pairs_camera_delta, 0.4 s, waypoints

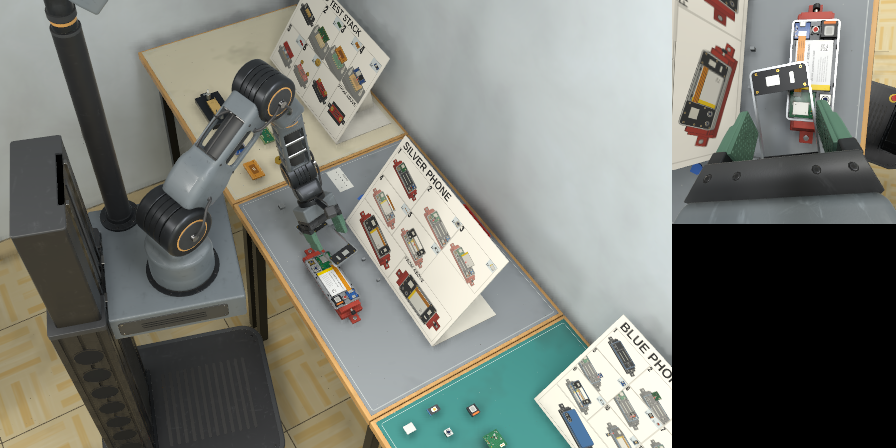R -19 31 1823, 38 84 38, -73 52 -43, 73. Base. Camera 1560, 6 -60 -80

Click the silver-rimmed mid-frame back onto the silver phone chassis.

position x=+15 y=+80 z=-36 rotation rx=-0.8 ry=+6.7 rz=+8.9 grip=-13 | base forward=+0 left=+0 turn_left=+0.0
